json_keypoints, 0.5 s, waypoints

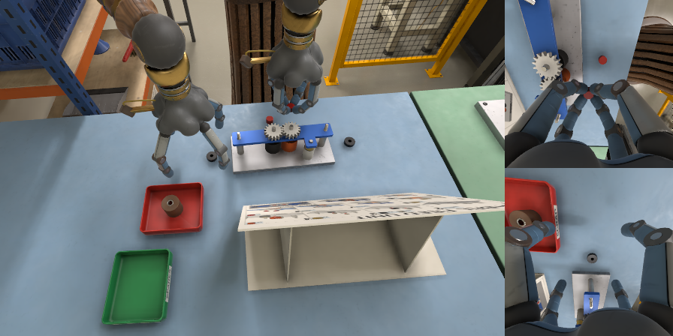R 529 -372 79, 0 0 -100, -64 76 0, 161, tips 0 -91 179, 88 0 179, 0 89 179, -89 0 179. L 475 -112 101, 0 0 -100, -79 -61 0, 14, tips 0 16 178, 16 0 178, 0 -18 178, -18 0 178. Base. Camera 961 -308 630, -52 9 -85, 22 97 -3
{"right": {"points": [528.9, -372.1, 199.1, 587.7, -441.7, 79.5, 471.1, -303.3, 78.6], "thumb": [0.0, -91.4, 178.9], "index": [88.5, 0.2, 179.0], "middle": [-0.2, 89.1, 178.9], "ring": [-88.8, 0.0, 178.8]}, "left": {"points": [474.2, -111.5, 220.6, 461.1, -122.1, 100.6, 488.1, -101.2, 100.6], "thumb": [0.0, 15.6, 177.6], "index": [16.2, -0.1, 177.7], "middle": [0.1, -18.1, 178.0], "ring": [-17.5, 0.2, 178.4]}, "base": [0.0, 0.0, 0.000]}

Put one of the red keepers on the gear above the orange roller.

{"right": {"points": [530.0, -372.0, 198.8, 585.9, -438.1, 79.2, 475.1, -306.6, 78.4], "thumb": [0.0, -87.2, 179.1], "index": [81.9, -0.1, 179.5], "middle": [-0.2, 82.4, 179.4], "ring": [-81.4, 0.0, 179.3]}, "left": {"points": [545.8, -129.8, 250.1, 537.7, -136.2, 130.1, 553.4, -123.8, 130.1], "thumb": [0.0, 0.0, 167.9], "index": [-6.6, -0.1, 163.0], "middle": [0.0, 6.3, 162.7], "ring": [8.0, 0.0, 161.6]}, "base": [0.1, 0.0, 0.000]}
